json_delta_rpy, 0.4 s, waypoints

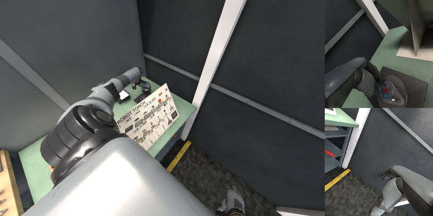R 293 -197 834, 1 1 -100, 100 0 1, 96, tips 17 -13 122, 29 106 123, 6 107 125, -18 107 121. L 548 596 882, -1 7 -100, -86 51 5, 0, tips 17 -38 123, 24 -56 124, 6 -53 125, -13 -41 60. Base. Head 40 52. Camera 108 49 1544, 48 40 -78, 64 -77 0

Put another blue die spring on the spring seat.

{"right": {"position": {"x": -0.1, "y": 0.5, "z": 0.2}, "rotation": {"roll": -0.4, "pitch": 0.5, "yaw": 0.0}, "thumb": {"thumb_x": 0.0, "thumb_y": 0.1, "thumb_z": 0.0}, "index": {"index_x": 0.0, "index_y": -0.1, "index_z": 0.0}, "middle": {"middle_x": 0.0, "middle_y": -0.1, "middle_z": 0.0}, "ring": {"ring_x": 0.0, "ring_y": -0.1, "ring_z": 0.0}}, "left": {"position": {"x": 1.7, "y": 0.1, "z": -2.8}, "rotation": {"roll": 0.3, "pitch": -0.1, "yaw": 0.1}, "thumb": {"thumb_x": 1.6, "thumb_y": -4.9, "thumb_z": -0.6}, "index": {"index_x": 0.0, "index_y": 3.1, "index_z": -0.3}, "middle": {"middle_x": 0.0, "middle_y": 1.3, "middle_z": -0.6}, "ring": {"ring_x": 0.0, "ring_y": 0.0, "ring_z": -0.1}}, "base": {"forward": 0.2, "left": 0.0, "turn_left": 0.0}}
